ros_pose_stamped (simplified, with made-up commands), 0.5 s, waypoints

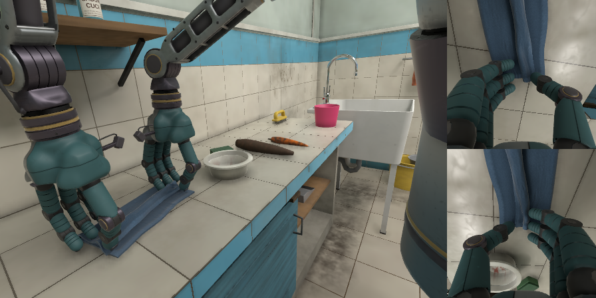R 451 612 38, 1 5 -100, 60 80 4, 35, tips 0 -33 232, 37 30 235, 0 30 234, -37 30 235. L 228 762 36, 7 -4 -100, -60 -80 -1, 41, tips 0 38 232, 37 -30 234, 0 -31 234, -37 -30 235. Camera -220 506 343, 95 -8 -31, -11 -99 -8
right_pose: {position: {x: 0.4507, y: 0.6122, z: 0.0376}, orientation: {x: -0.315, y: -0.949, z: -0.024, w: 0.003}}
right_gripper: {position: 0.0347}
right_thumb: {thumb_x: 0.0000, thumb_y: -0.0330, thumb_z: 0.2318}
right_index: {index_x: 0.0368, index_y: 0.0301, index_z: 0.2346}
right_middle: {middle_x: 0.0000, middle_y: 0.0300, middle_z: 0.2343}
right_ring: {ring_x: -0.0368, ring_y: 0.0300, ring_z: 0.2346}
left_pose: {position: {x: 0.2278, y: 0.7621, z: 0.0361}, orientation: {x: 0.948, y: -0.315, z: 0.040, w: 0.006}}
left_gripper: {position: 0.0406}
left_thumb: {thumb_x: 0.0000, thumb_y: 0.0381, thumb_z: 0.2320}
left_index: {index_x: 0.0368, index_y: -0.0298, index_z: 0.2345}
left_middle: {middle_x: 0.0000, middle_y: -0.0308, middle_z: 0.2343}
left_ring: {ring_x: -0.0368, ring_y: -0.0298, ring_z: 0.2346}

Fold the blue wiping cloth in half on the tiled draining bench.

right_pose: {position: {x: 0.4489, y: 0.6085, z: 0.0372}, orientation: {x: -0.315, y: -0.949, z: -0.018, w: 0.005}}
right_gripper: {position: 0.0432}
right_thumb: {thumb_x: 0.0000, thumb_y: -0.0372, thumb_z: 0.2318}
right_index: {index_x: 0.0369, index_y: 0.0344, index_z: 0.2346}
right_middle: {middle_x: 0.0000, middle_y: 0.0343, middle_z: 0.2343}
right_ring: {ring_x: -0.0369, ring_y: 0.0343, ring_z: 0.2346}
left_pose: {position: {x: 0.2255, y: 0.7599, z: 0.0354}, orientation: {x: 0.948, y: -0.315, z: 0.040, w: 0.007}}
left_gripper: {position: 0.0465}
left_thumb: {thumb_x: 0.0000, thumb_y: 0.0378, thumb_z: 0.2311}
left_index: {index_x: 0.0369, index_y: -0.0309, index_z: 0.2340}
left_middle: {middle_x: 0.0000, middle_y: -0.0334, middle_z: 0.2338}
left_ring: {ring_x: -0.0369, ring_y: -0.0304, ring_z: 0.2342}
